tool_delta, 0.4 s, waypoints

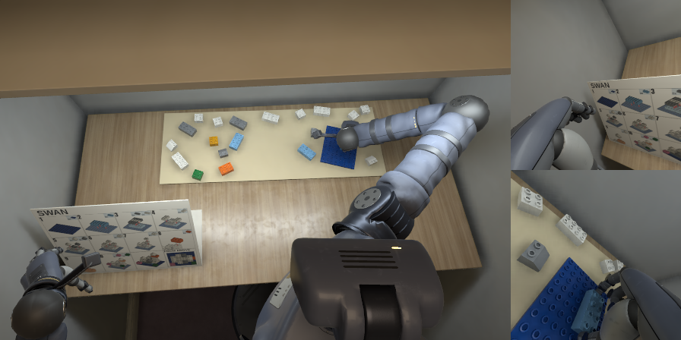R 361 1059 547, 24 97 -6, 25 0 97, 38, tips 15 11 125, 16 83 126, 6 46 62, -10 42 56, -22 42 50. L -403 758 57, 0 100 0, 74 0 -68, 96, tips 15 12 123, 21 -106 124, 4 -106 125, -13 -107 122, -28 -104 102. Camera 1098, 2 93 37, 100 -2 0

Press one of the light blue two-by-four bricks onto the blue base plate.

R502499513502501500485t505541489i504460489m500500500r500501500l500500500 L501499500500500500500
